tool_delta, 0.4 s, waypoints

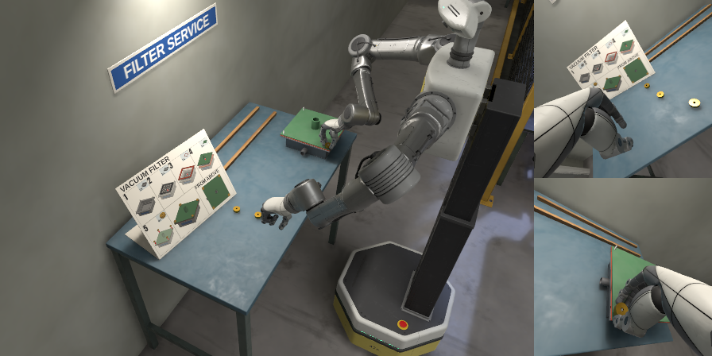R 267 1149 1462, 0 100 -1, -59 1 81, 19, tips 16 32 134, 26 67 135, 7 68 135, -11 47 60. L 33 1077 944, 1 100 0, 88 0 -47, 9, tips 16 -33 134, 16 -69 135, 7 -47 80, -11 -44 71. Base. Camera 1250, 0 68 74, 100 0 0

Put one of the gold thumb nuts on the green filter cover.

R499500501499499521502t500499501i500501500m500501500r500500500 L501500500500500500499t500500500i500499500m500500500r500499500 B500500500
